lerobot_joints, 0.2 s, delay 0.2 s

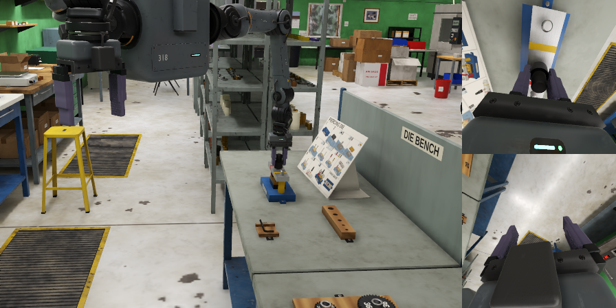R joints 2 127 -6 115 -70 32 118, 354 -497 561, 0 0 -100, 0 -100 0, 94. L joints 11 96 -96 95 -5 1 -139, 60 625 137, 0 0 -100, -74 -67 0, 35. Torso joints 708. Base. Camera 1008 -969 730, -58 76 -29, 79 61 3
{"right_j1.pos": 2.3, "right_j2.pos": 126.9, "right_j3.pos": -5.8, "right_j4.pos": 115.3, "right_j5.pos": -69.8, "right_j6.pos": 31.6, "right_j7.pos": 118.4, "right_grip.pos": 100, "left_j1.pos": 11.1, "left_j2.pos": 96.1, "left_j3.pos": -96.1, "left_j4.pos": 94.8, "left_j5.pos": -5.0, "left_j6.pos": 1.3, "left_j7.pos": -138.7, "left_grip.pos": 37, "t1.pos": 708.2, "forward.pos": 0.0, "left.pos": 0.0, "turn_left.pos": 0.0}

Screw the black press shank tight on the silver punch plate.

{"right_j1.pos": 2.2, "right_j2.pos": 126.9, "right_j3.pos": -5.8, "right_j4.pos": 115.3, "right_j5.pos": -69.8, "right_j6.pos": 31.6, "right_j7.pos": 118.4, "right_grip.pos": 100, "left_j1.pos": 9.7, "left_j2.pos": 96.0, "left_j3.pos": -95.0, "left_j4.pos": 94.7, "left_j5.pos": -4.8, "left_j6.pos": 1.3, "left_j7.pos": -154.6, "left_grip.pos": 53, "t1.pos": 708.2, "forward.pos": 0.0, "left.pos": 0.1, "turn_left.pos": 0.0}
